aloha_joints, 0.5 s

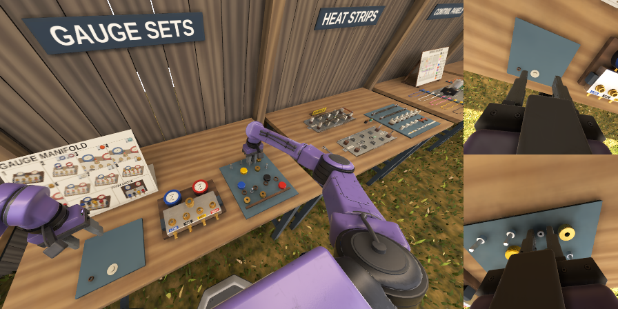R joints 66 47 109 69 -74 -102 50, 594 -352 14, 0 0 -100, 3 -100 0, 24. L joints 128 72 50 121 68 98 -155, 427 305 143, 0 0 -100, 19 -98 0, 50. Torso joints 785. Base. Camera 124 -32 644, 64 -28 -72, -40 -92 0
[2.232, 1.258, 0.878, 2.107, 1.180, 1.718, -2.700, 0.53, 1.149, 0.819, 1.896, 1.204, -1.285, -1.788, 0.874, 0.25, 0.785, 0.000, 0.000, 0.000]

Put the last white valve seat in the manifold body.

[2.232, 1.258, 0.878, 2.108, 1.180, 1.718, -2.700, 0.53, 1.149, 0.819, 1.895, 1.205, -1.285, -1.787, 0.883, 0.10, 0.785, 0.000, 0.000, 0.000]
